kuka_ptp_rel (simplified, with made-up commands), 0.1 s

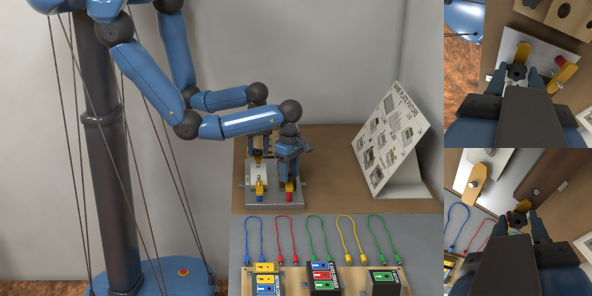R joints -14 26 77 0 -104 -138, 578 -93 95, 0 0 -100, 46 89 0, 45. L joints -21 5 105 0 -110 134, 437 81 82, 1 0 -100, 92 39 1, 45. Torso joints 773. Base. Camera 830 -1653 964, -26 86 -44, 96 28 -3

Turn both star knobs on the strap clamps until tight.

R: PTP_REL {A1 0.01, A2 0.08, A3 -0.20, A4 0.02, A5 0.11, A6 -0.33}
R: GRIP(24.8)
L: PTP_REL {A1 -0.05, A2 0.05, A3 -0.18, A4 -0.04, A5 0.03, A6 0.42}
L: GRIP(24.9)
